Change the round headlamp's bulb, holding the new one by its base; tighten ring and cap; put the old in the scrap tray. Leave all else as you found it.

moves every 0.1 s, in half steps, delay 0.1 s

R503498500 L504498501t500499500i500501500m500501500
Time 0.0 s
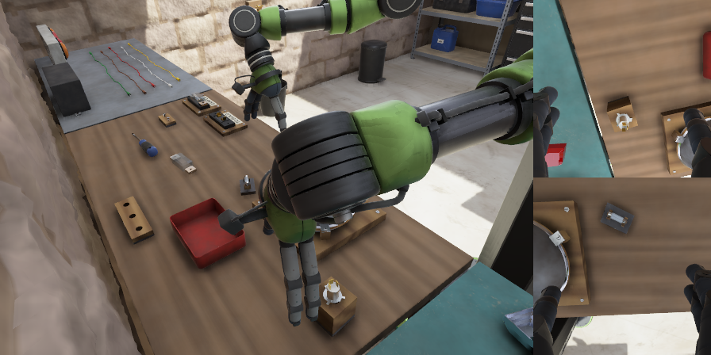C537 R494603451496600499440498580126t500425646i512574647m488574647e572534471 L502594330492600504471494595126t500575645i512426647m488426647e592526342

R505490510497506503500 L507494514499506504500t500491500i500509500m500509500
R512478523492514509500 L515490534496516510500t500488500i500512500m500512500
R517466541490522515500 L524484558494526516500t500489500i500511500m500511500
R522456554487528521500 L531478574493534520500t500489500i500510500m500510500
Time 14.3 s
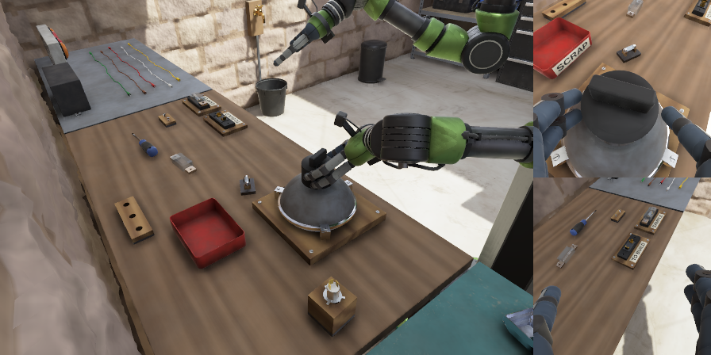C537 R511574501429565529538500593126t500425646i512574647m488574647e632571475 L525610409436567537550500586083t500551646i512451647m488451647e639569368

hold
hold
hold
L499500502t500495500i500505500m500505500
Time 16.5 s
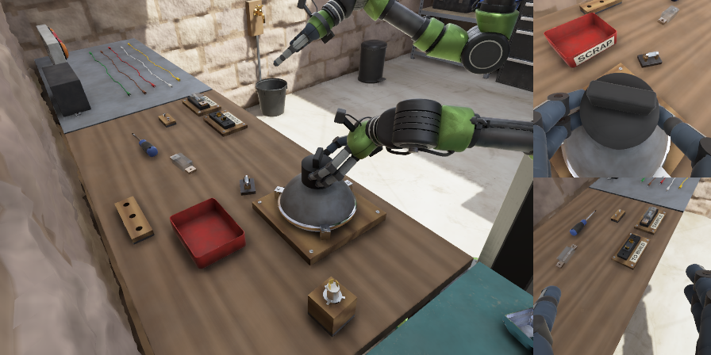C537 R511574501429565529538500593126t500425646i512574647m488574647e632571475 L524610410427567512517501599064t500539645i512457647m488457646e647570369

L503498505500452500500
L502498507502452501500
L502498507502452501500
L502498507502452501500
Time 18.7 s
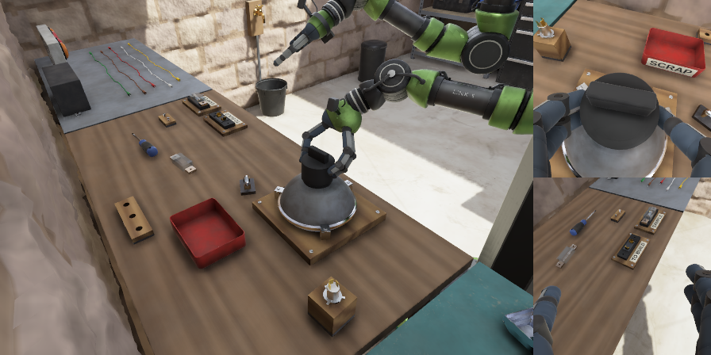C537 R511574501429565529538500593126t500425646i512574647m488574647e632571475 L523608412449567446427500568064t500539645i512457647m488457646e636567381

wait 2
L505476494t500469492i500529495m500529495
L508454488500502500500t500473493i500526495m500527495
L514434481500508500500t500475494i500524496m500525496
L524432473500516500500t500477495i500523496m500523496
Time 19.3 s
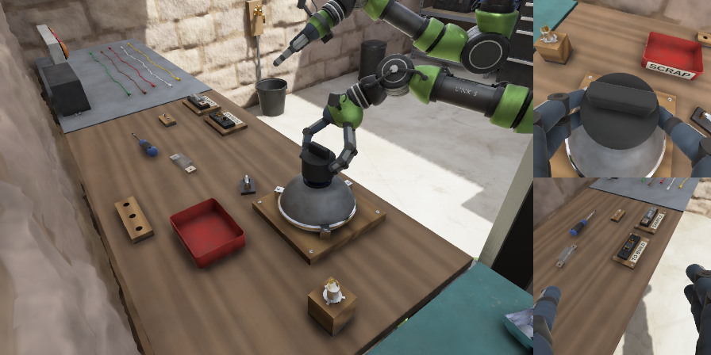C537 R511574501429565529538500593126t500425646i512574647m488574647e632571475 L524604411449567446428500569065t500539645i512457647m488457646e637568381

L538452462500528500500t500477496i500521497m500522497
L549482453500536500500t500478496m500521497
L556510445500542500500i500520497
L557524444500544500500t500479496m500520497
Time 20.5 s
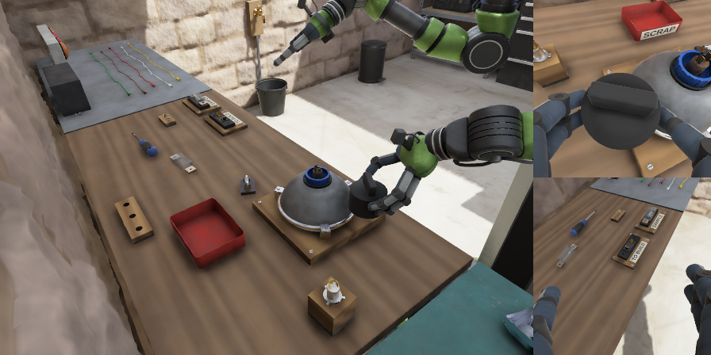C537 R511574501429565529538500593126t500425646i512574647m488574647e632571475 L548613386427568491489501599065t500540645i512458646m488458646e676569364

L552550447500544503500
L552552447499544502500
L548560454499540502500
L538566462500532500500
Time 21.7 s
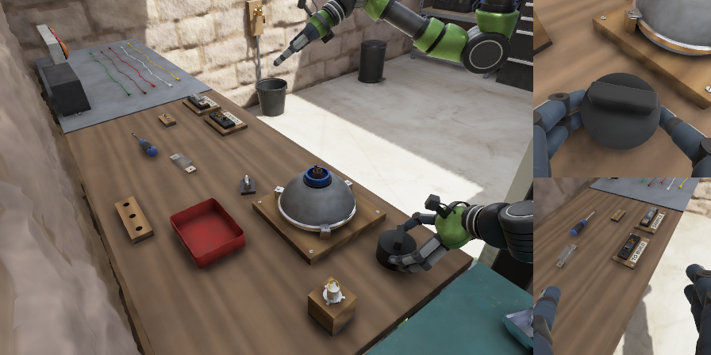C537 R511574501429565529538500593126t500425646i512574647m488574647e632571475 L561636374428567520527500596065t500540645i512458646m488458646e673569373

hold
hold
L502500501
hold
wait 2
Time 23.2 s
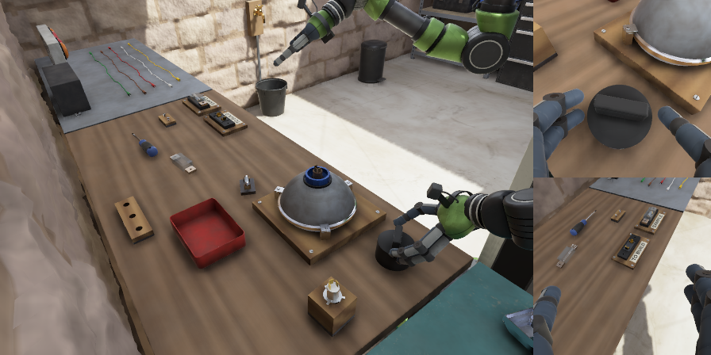C537 R511574501429565529538500593126t500425646i512574647m488574647e632571475 L561628374429567520527500596081t500549645i512451647m488451647e674569373

L462416538500512497500m500499500
L439428558498518496500
L425442570498522496500
L419450578500524494500
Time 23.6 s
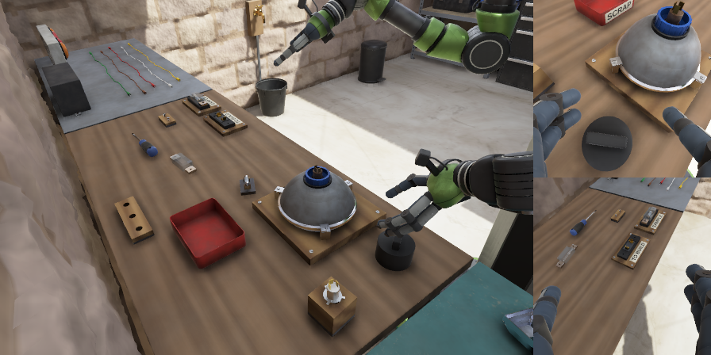C537 R511574501429565529538500593126t500425646i512574647m488574647e632571475 L554614381431569524534501594086t500552645i512449647m488449647e671570371

L416454581500526494500
L416454581498526493500
L418454579497526495500
L420454576497524495500
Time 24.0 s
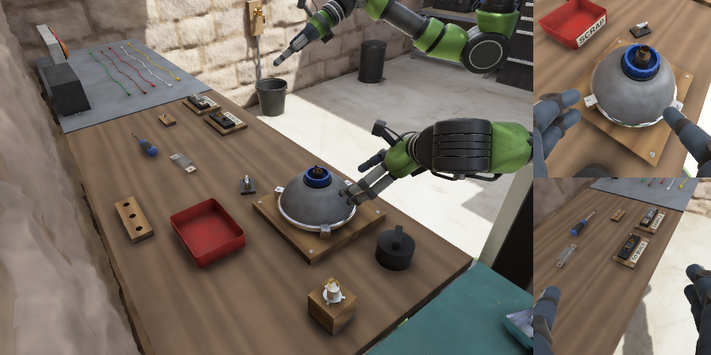C537 R511574501429565529538500593126t500425646i512574647m488574647e632571475 L539606395438571533547500588086t500552645i512449647m488449647e654571367

L427458572498522496500
L435462563498520496500
L447468552498516496500
L468478533498512499500
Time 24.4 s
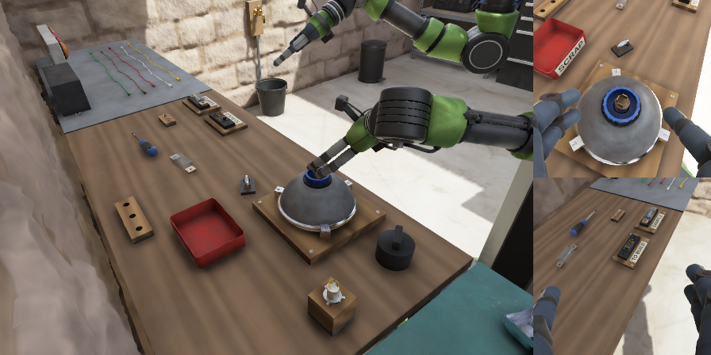C537 R511574501429565529538500593126t500425646i512574647m488574647e632571475 L527600407445574540558500581086t500552645i512449647m488449647e635568368

hold
L499496504
L503498500500500500500
hold
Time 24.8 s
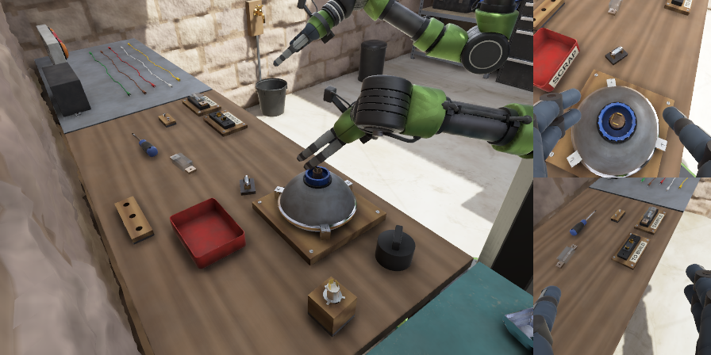C537 R511574501429565529538500593126t500425646i512574647m488574647e632571475 L524598410447574541561500579086t500552645i512449647m488449647e628566369

hold
L501504498492500491500t500491500i500508500m500508500
L498508499484500478500t500497500i500501500m500502500
L497512500478500470500t500490500i500506500m500507500
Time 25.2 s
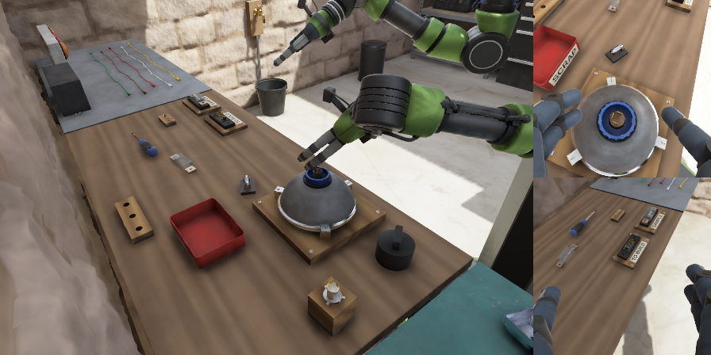C537 R511574501429565529538500593126t500425646i512574647m488574647e632571475 L524599410449577540561500579079t500548645i512452647m488452647e628566369

L499514502474500466500t500495500i500505500m500505500
L499516502472500465500t500495500i500505500
L499516502472500465500i500505500m500505500
L499514502472500465500t500493500i500504500m500504500
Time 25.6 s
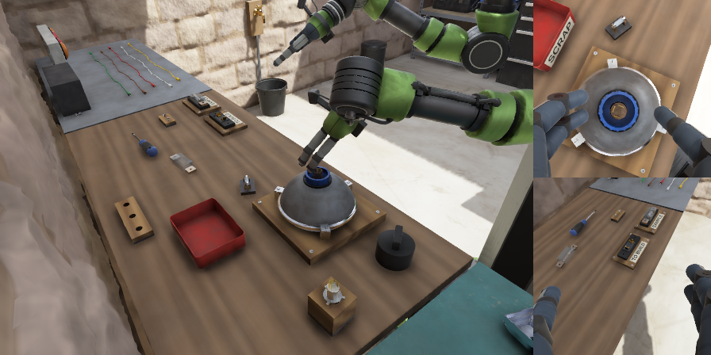C537 R511574501429565529538500593126t500425646i512574647m488574647e632571475 L523602410466590527561500579068t500542645i512457647m488457647e619563371

L499514502473500464500t500485498i500510499m500510499
L499514502473500464500t500500501i500501500m500501500
L500518500474500466500t500505500
L500524500475500471500
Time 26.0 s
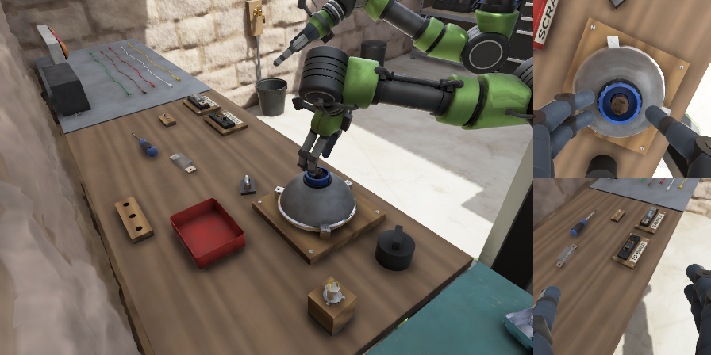C537 R511574501429565529538500593126t500425646i512574647m488574647e632571475 L523605410486598512561499579055t500535645i512463646m488463646e607556375

L500530500480500474500
L500534500486500483500t500501500
L501532498
L504522498
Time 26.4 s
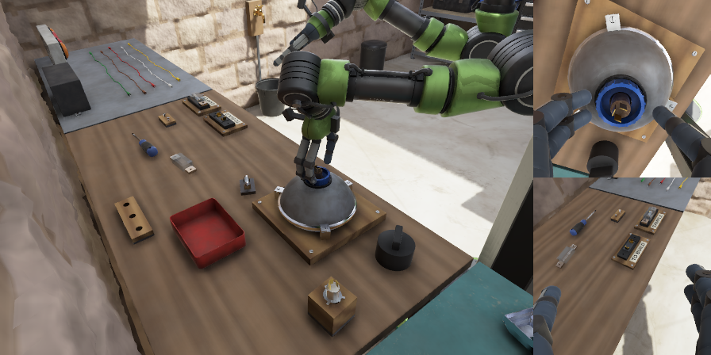C537 R511574501429565529538500593126t500425646i512574647m488574647e632571475 L523610410500600500561500579064t500541645i512460647m488461647e598549379

hold
hold
hold
hold
Lt500495500i500505500m500505500
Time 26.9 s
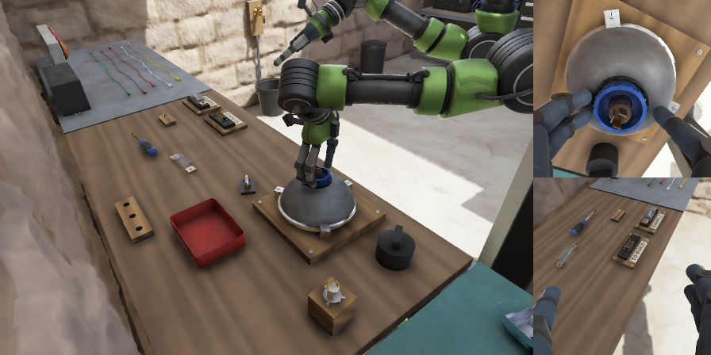C537 R511574501429565529538500593126t500425646i512574647m488574647e632571475 L523613410500600500561500579064t500541645i512460647m488461647e597549379

hold
L501498498t500495500i500505500m500505500
Lt500495500i500505500m500505500
Lt500495500i500505500m500505500
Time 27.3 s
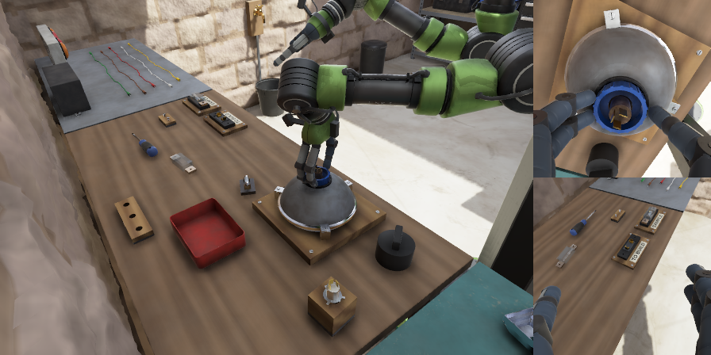C537 R511574501429565529538500593126t500425646i512574647m488574647e632571475 L523613410500600500561500579054t500536645i512464647m488465647e597549379

Lt500495500i500505500m500505500
Lt500499500i500501500m500501500
L503498500500494500500t500487497i500510498m500510498
L503498500500468500500t500474491i500521494m500521494
L503498500500436500500t500465485i500529491m500529491
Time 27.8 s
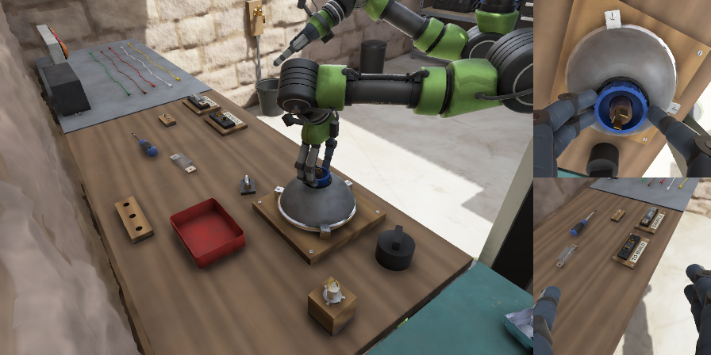C537 R511574501429565529538500593126t500425646i512574647m488574647e632571475 L523613410500600500561500580049t500533645i512466647m488467647e597548379

L501498498502412501500t500466486
L501498498502404501500i500529491m500529491
L501496498502402501500
L501496498502402501500
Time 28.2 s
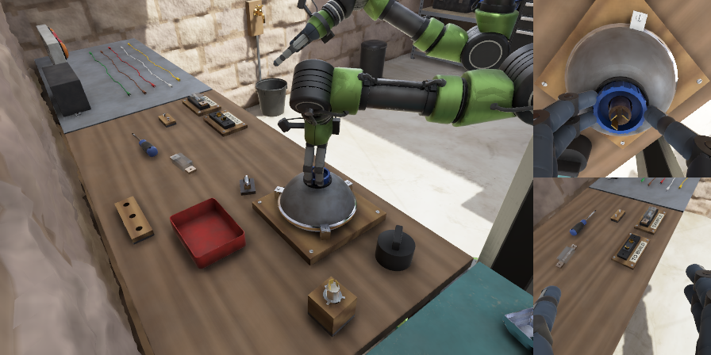C537 R511574501429565529538500593126t500425646i512574647m488574647e632571475 L523613410500600500522500597046t500531644i512467646m488468646e604554377

L501496498502400501500
L501496498502400501500
L501496498502400501500
L501496498502402501500
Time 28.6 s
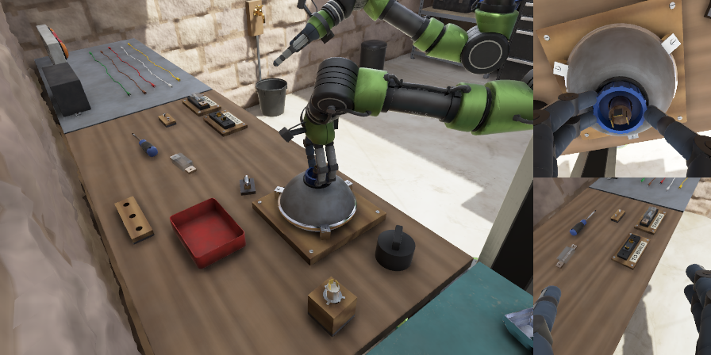C537 R511574501429565529538500593126t500425646i512574647m488574647e632571475 L523613410501600500465500594046t500531644i512467646m488468646e614560376

L503496497502402501500
L503496497502408501500
L501492498502434501500
L503488500
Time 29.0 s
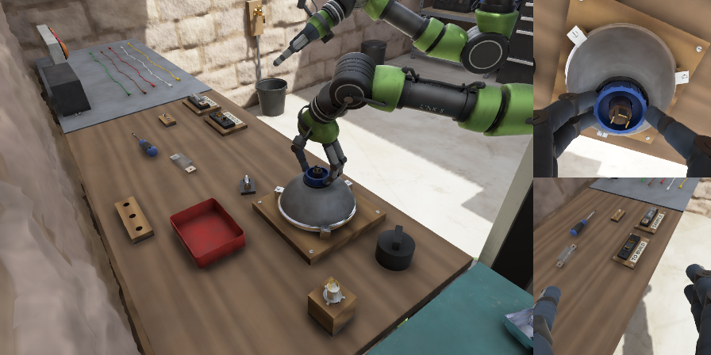C537 R511574501429565529538500593126t500425646i512574647m488574647e632571475 L523612410501600501420500560046t500531644i512467646m488468646e620563377

L503490500499488502500
hold
hold
hold
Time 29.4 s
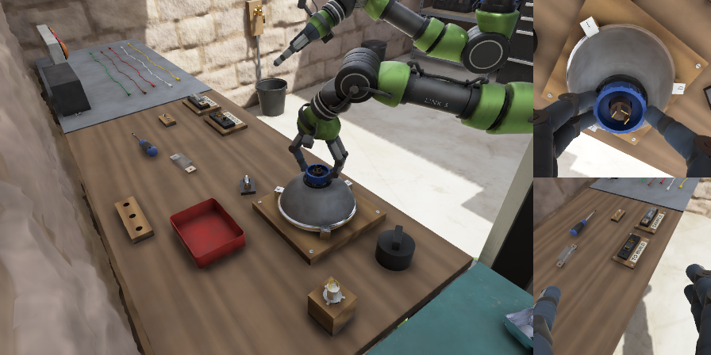C537 R511574501429565529538500593126t500425646i512574647m488574647e632571475 L523611410500600501411499546046t500531644i512467646m488468646e621563377

hold
L503472497t500471490i500526493m500526493
L501448493t500474492i500523494m500524494
L490432475500496500500t500476493i500522495m500522495
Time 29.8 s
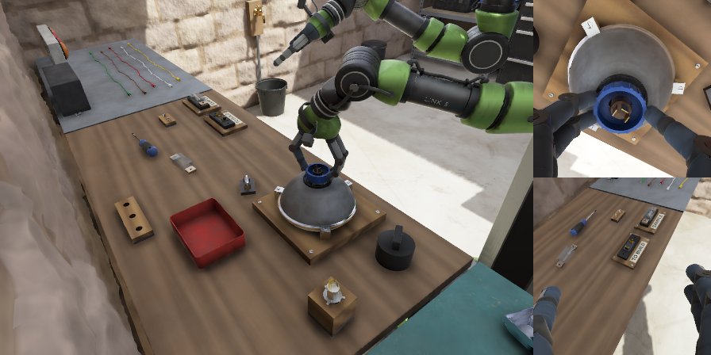C537 R511574501429565529538500593126t500425646i512574647m488574647e632571475 L523609410500600500411500546046t500531644i512467646m488468646e621563377

L480442453500492500500t500478494i500520495m500521495
L465478427500488500500t500479494m500520495
L455518408500486500500i500519495m500519495
L449552400500484500500t500480495i500518496
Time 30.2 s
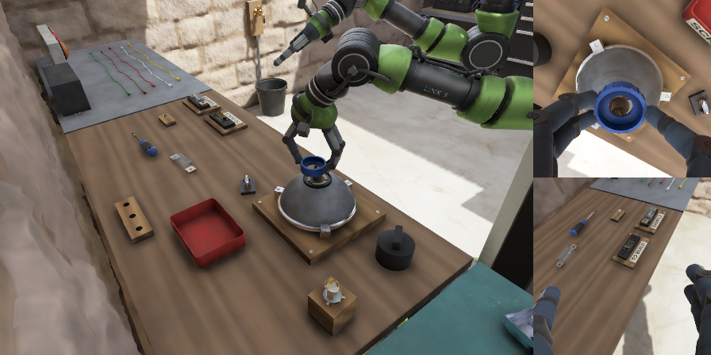C537 R511574501429565529538500593126t500425646i512574647m488574647e632571475 L518602402500600500409499542047t500531645i512467646m488468647e618562376

L450568399500484500500m500518496
L451574401500484500500t500481495
L452576403500486500500
L454576404499486502500i500517496m500517496
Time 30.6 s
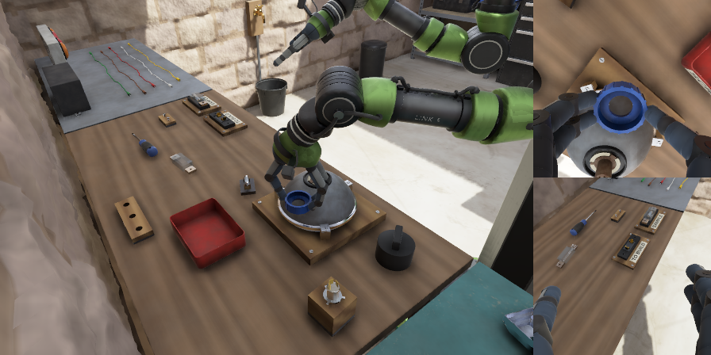C537 R511574501429565529538500593126t500425646i512574647m488574647e632571475 L509613385500600501406500533047t500532645i512467646m488468647e613560372

L454576407499486502500
L462578419499486502500
L469578436499488502500
L483572459
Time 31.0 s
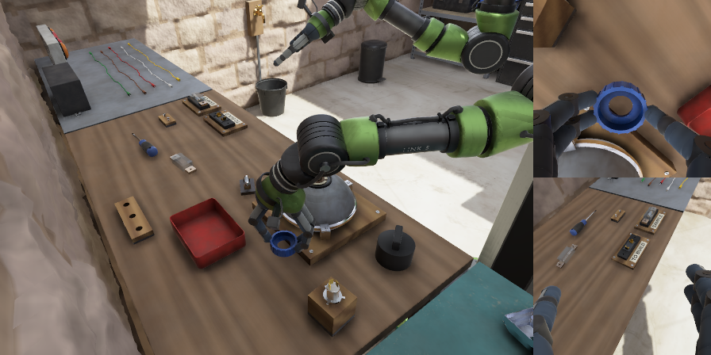C537 R511574501429565529538500593126t500425646i512574647m488574647e632571475 L501627370501600501403500526047t500532645i512467646m488468647e604555367

L493560478
L499548492
L501534498500500500500
L503520500
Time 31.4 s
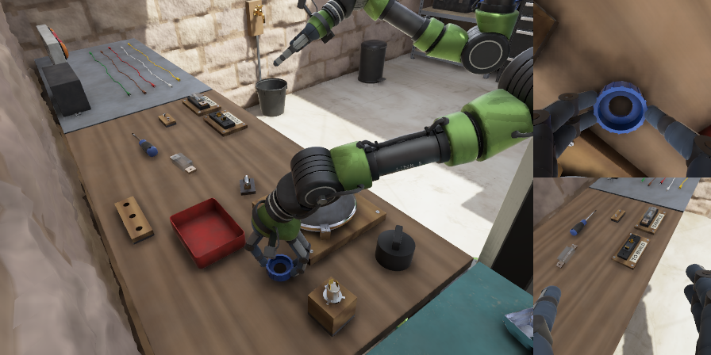C537 R511574501429565529538500593126t500425646i512574647m488574647e632571475 L499637366500600500403500524047t500532645i512467646m488468647e598550365

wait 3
Lt500486497i500513498m500513498
Lt500495499i500504499m500504499
Lt500501500i500499500m500499500
L502496501t500502500i500498500m500498500
L505474504499500502500t500503500i500497500m500497500
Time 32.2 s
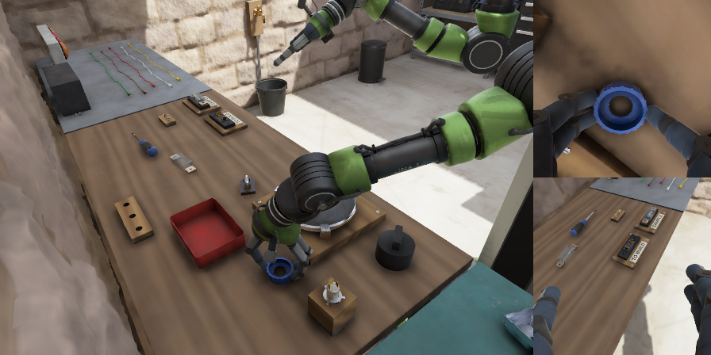C537 R511574501429565529538500593126t500425646i512574647m488574647e632571475 L499639366501600500403500524049t500533645i512466647m488467647e595548365

L508448509496502502500t500504500i500496500m500496500
L518426529486508504500t500509500i500492500m500492500
L530420550478514507500i500494500
L540426570470518511500
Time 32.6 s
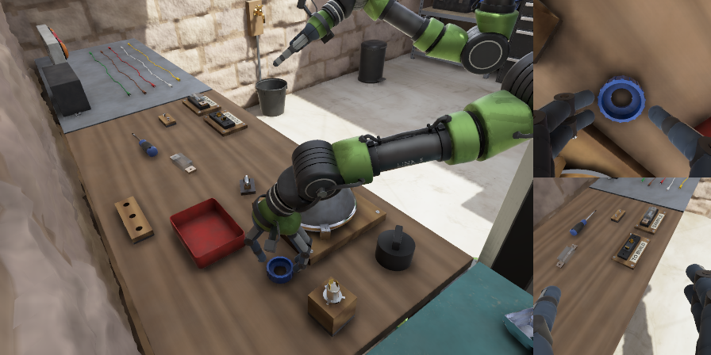C537 R511574501429565529538500593126t500425646i512574647m488574647e632571475 L500633367500600498403500525058t500538645i512462647m488462647e601552366

L545434579465522512500i500499500m500498500
L547440583465522512500
L547442583464522514500t500500501
L547444583466522515500
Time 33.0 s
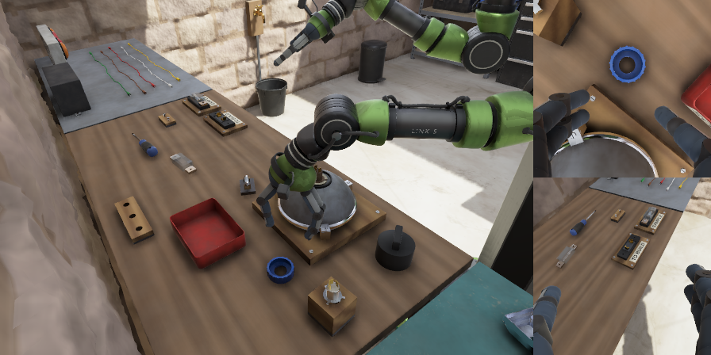C537 R511574501429565529538500593126t500425646i512574647m488574647e632571475 L507621380491597479407500536068t500543645i512458647m488458647e614560373

L547444583464524517500
L547444583466524518500
L548444582466522518500
L546446578469522518500
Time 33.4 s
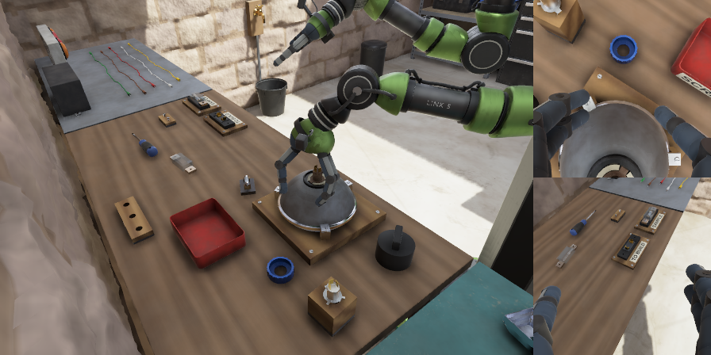C537 R511574501429565529538500593126t500425646i512574647m488574647e632571475 L514611394478590462413500549068t500543646i512458647m488458647e624564378

L543450572471520518500
L538458563474518517500
L531464553481514515500
L521476534488510511500
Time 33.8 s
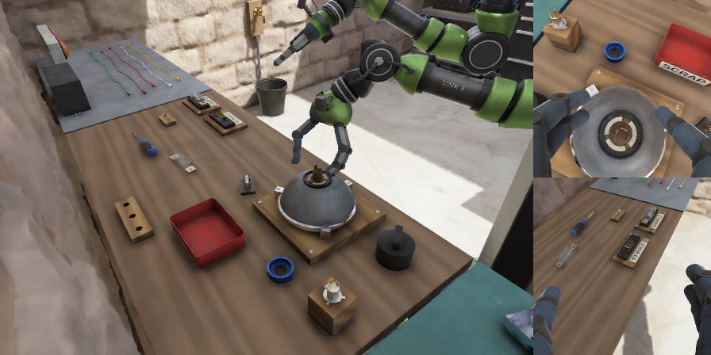C537 R511574501429565529538500593126t500425646i512574647m488574647e632571475 L521602406464579450419500559068t500543646i512458647m488458647e631566382

hold
hold
hold
hold
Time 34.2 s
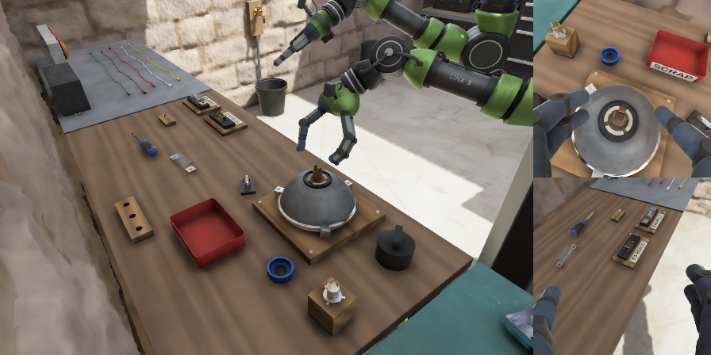C537 R511574501429565529538500593126t500425646i512574647m488574647e632571475 L523599411458574448422500563068t500543646i512458647m488458647e633567382

hold
hold
L503498497
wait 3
L503504497509500492500t500496500i500504500m500504500
L501508496520500483500t500488500i500512500m500512500
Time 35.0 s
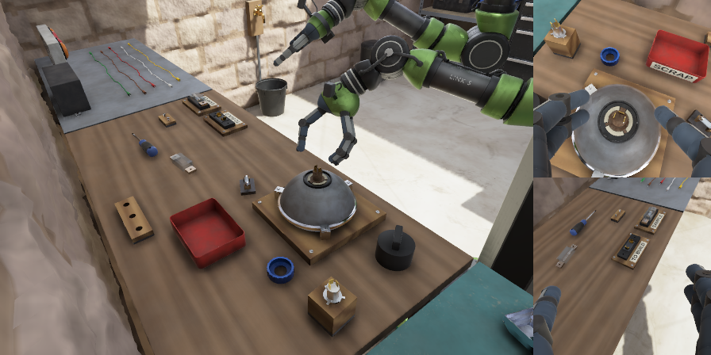C537 R511574501429565529538500593126t500425646i512574647m488574647e632571475 L523599410458574448422500563068t500543646i512458647m488458647e633567382

L500510494528500477500i500512500m500512500
L500510494534500474500t500488500i500512500m500512500
L500510494535500472500t500498500i500502500m500502500
L500512494535500472500t500491498i500506499m500507499
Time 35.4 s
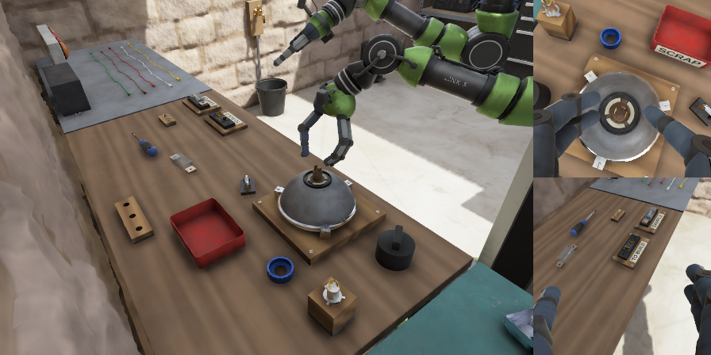C537 R511574501429565529538500593126t500425646i512574647m488574647e632571475 L523602410469587461422500563042t500530646i512471647m488470647e631566381

L500512494535500472500t500495500i500505500m500505500
L498512496535500472500t500495500
L500512494535500472500t500497500i500502500m500502500
L500514494535500472500t500489497i500508498m500508498
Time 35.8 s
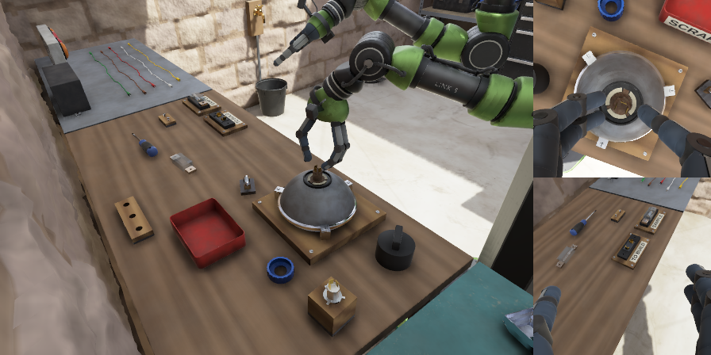C537 R511574501429565529538500593126t500425646i512574647m488574647e632571475 L523604410484597480422500563032t500525646i512475647m488475647e626565380

L500520494532500475500t500501500i500501500m500501500
L500528494527500481500t500502500
L500532497518500489500t500505501
L501532498
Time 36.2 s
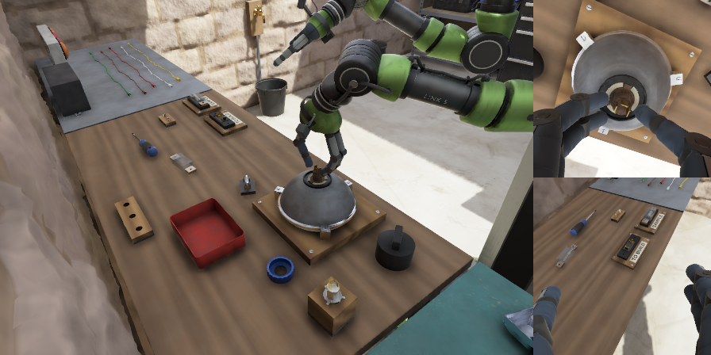C537 R511574501429565529538500593126t500425646i512574647m488574647e632571475 L523608410498600498422500563029t500523645i512477646m488477646e621563377

L504524498503500497500
L504512498
hold
hold
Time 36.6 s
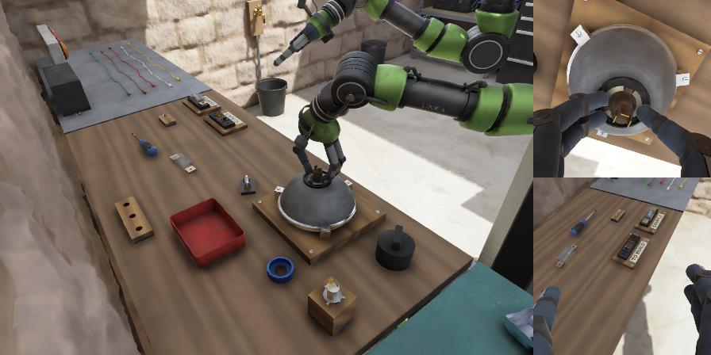C537 R511574501429565529538500593126t500425646i512574647m488574647e632571475 L523612410500600500422500563030t500524645i512477646m488477647e620563377

L500498500t500497500i500504500m500504500
Lt500496500i500505500m500505500
L500498500m500505500
Lt500496500i500505500m500505500
Lt500496500i500505500m500505500
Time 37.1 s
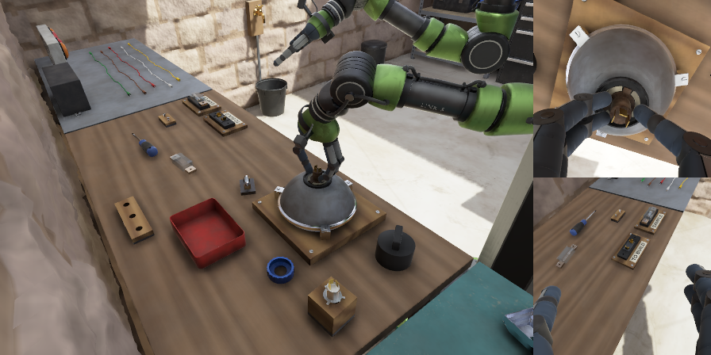C537 R511574501429565529538500593126t500425646i512574647m488574647e632571475 L522612410500600500422500563022t500520645i512481646m488481647e620563377

Li500505500m500505500
Lt500496500i500505500m500505500
Lt500501500i500505500m500501500
Lt500499500i500501500m500501500
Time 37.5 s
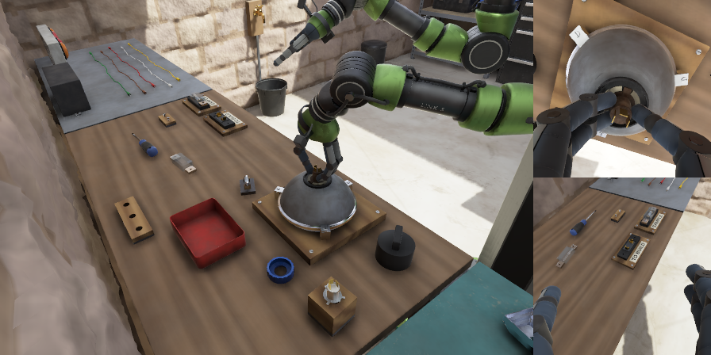C537 R511574501429565529538500593126t500425646i512574647m488574647e632571475 L522612410500600500422500563015t500517645i512486647m488485647e620563377

L501494498t500494498i500504498m500506498
L501472498t500487495i500508496m500510496
L501444498t500489495m500509496
L497414497497502503500t500489496i500508497m500509497
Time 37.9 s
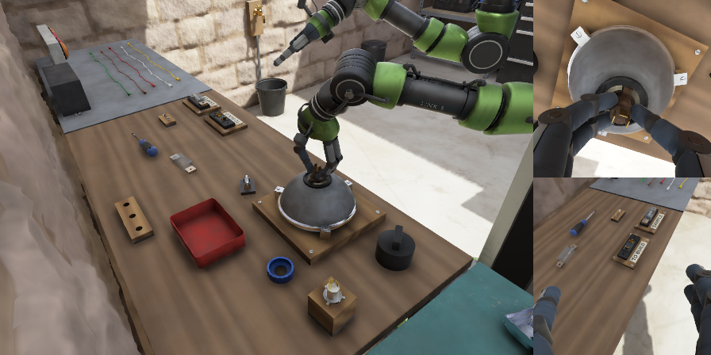C537 R511574501429565529538500593126t500425646i512574647m488574647e632571475 L522610410500600500422500563012t500516645i512487646m488486647e619563377

L488404495495506506500m500509497
L468424491488514511500
L447458485480522517500i500509497m500510496
L434490482475528523500
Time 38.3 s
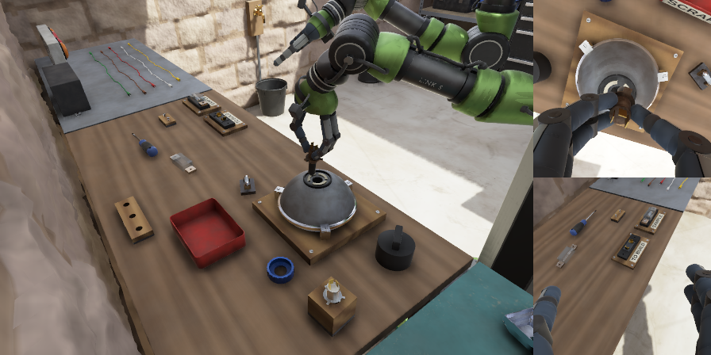C537 R511574501429565529538500593126t500425646i512574647m488574647e632571475 L519596409496600496425500566012t500516644i512487646m488486647e617561378

L426502481475532526500
L428508479475532529500t500489496
L428508479477532530500t500487495i500510496m500511496
L429510478480530533500t500486494i500512495m500513495
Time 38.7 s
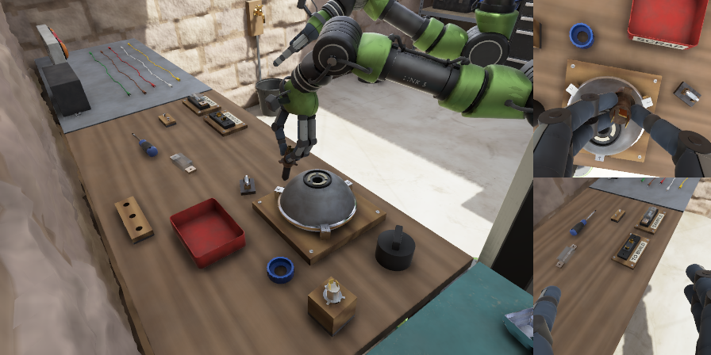C537 R511574501429565529538500593126t500425646i512574647m488574647e632571475 L506597405479596483439501579012t500516645i512487646m488486646e611558379

L428510477481530534500
L428512477482532532500
L428512477482532532500
L429510478484532534500
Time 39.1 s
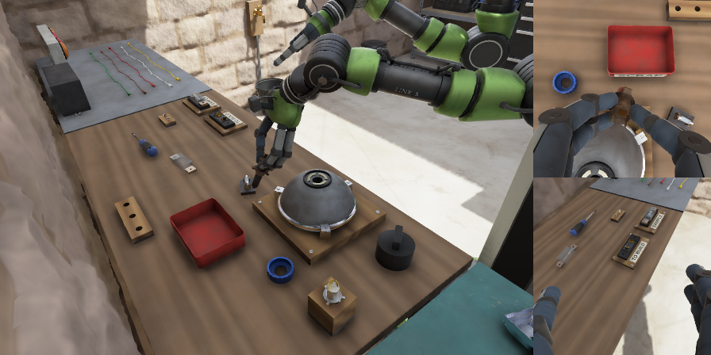C537 R511574501429565529538500593126t500425646i512574647m488574647e632571475 L492598402458588478454500589011t500515644i512487646m488486646e608557379

L429510475487532536500
L429512475488532538500
L429510475490532536500
L430510476491530535500
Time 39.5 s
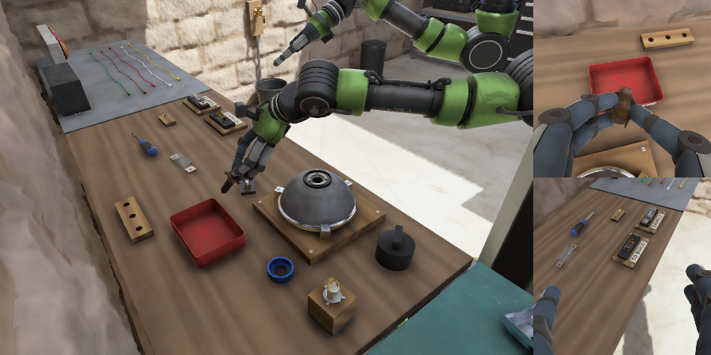C537 R511574501429565529538500593126t500425646i512574647m488574647e632571475 L479601398438576481472500596011t500515644i512487646m488486646e605555377

L435510478494528534500
L440508480495526533500
L452506482495522527500
L469500487497514519500
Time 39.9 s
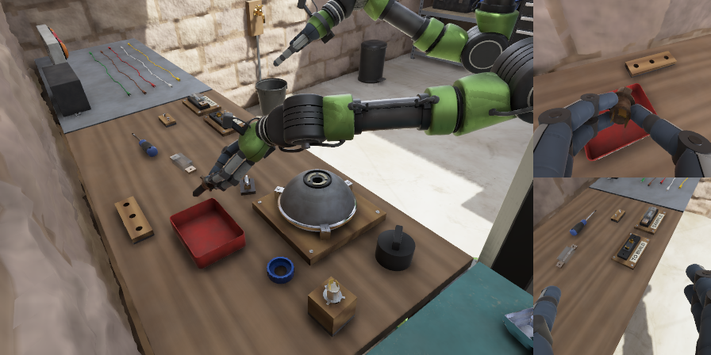C537 R511574501429565529538500593126t500425646i512574647m488574647e632571475 L467602395422562490488500599011t500515644i512487646m488486646e598550374

hold
hold
hold
hold
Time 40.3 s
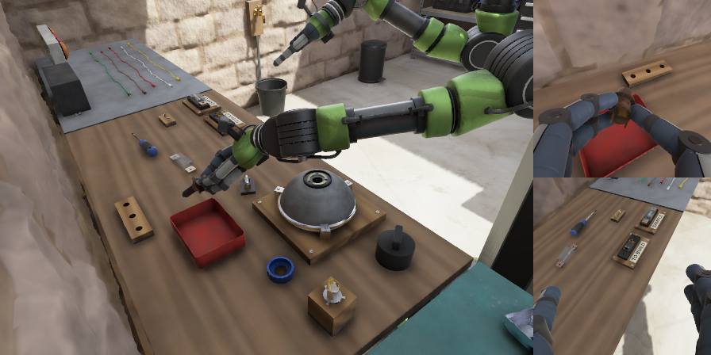C537 R511574501429565529538500593126t500425646i512574647m488574647e633571475 L464602394418557493492500600011t500515644i512487646m488486646e595547373

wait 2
L503500500
R503506500e499508502 L503506500e496504499
R503518500e499522502 L503518500e496518499
R503536500e500538500 L504536498e497534500
